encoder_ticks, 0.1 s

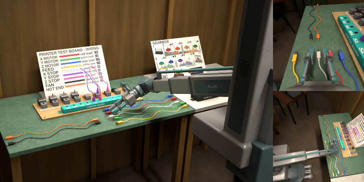R joints -9 70 128 118 64 -72 77, 710 295 844, 2 86 -50, 100 -2 0, 24. Torso joints 708. Base. Camera -798 1046 1691, 79 -47 -40, -49 -87 4
1951,2846,128,118,2772,1227,2922,24,708,0,0,2048

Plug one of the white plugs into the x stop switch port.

1950,2830,132,122,2774,1229,2905,24,708,0,0,2048
